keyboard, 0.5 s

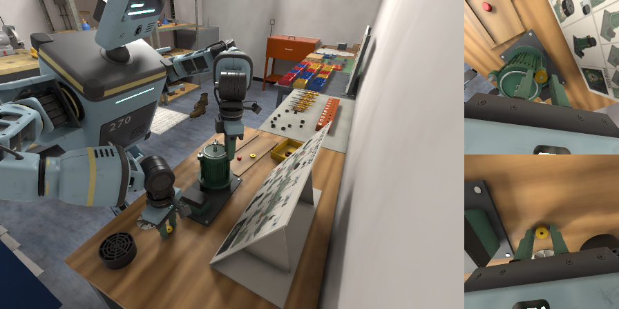R -165 562 405, 1 100 0, -38 0 -92, 31. L 6 403 577, -1 100 -1, 26 -1 -97, 32. Base. Camera 579, 2 58 81, 100 -4 0

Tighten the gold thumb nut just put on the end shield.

L> w1 x17
